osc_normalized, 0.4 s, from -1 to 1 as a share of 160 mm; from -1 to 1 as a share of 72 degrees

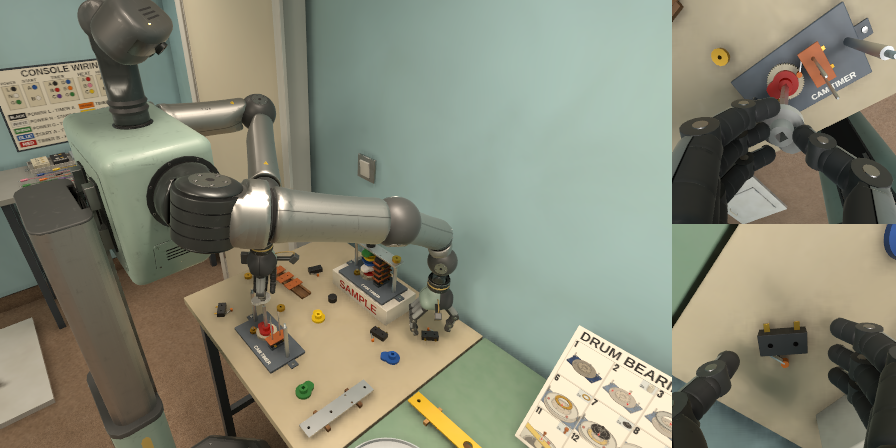R 634 -314 52, 0 0 -100, -71 70 0, 73, tips 0 -47 145, 23 45 146, 0 44 147, -23 45 146. L 275 -5 172, -2 6 -100, -63 -77 -3, 18, tips 0 16 144, 23 -12 146, 0 -19 147, -23 -13 146. Base. Camera -138 -809 939, 54 65 -53, 77 -64 0

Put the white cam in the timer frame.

[0.000, 0.000, 0.000, 0.000, 0.000, 0.000, -0.16, 0.000, 0.000, 0.000, 0.000, 0.000, 0.000, 0.000, 0.000, 0.000, 0.000, 0.000, 0.000, 0.000, -0.002, -0.049, 0.000, 0.000, 0.000, 0.96, 0.000, 0.000, 0.000, 0.000, 0.000, 0.000, 0.000, 0.000, 0.000, 0.000, 0.000, 0.000, 0.000, 0.000, 0.000]
